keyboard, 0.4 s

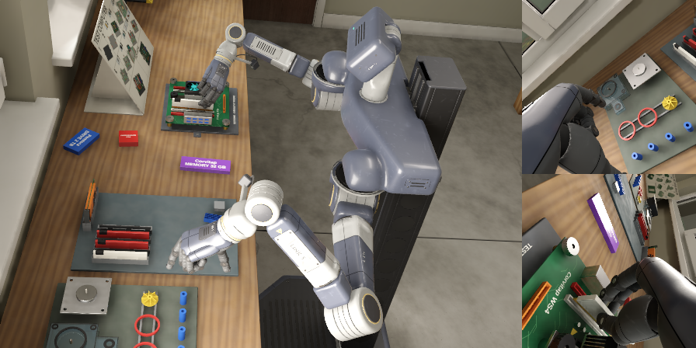R -49 1223 1713, -50 86 -9, 5 -7 -100, 2, tips 15 37 124, 25 54 125, 5 55 125, -10 42 56, -22 42 51. L -15 1042 876, -1 100 -1, 100 1 4, 72, tips 15 13 123, 15 -106 123, 6 -43 74, -10 -40 66, -21 -39 59. Base. Camera 1293, 7 66 75, 99 -11 0

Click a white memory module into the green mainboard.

R> f7 x2
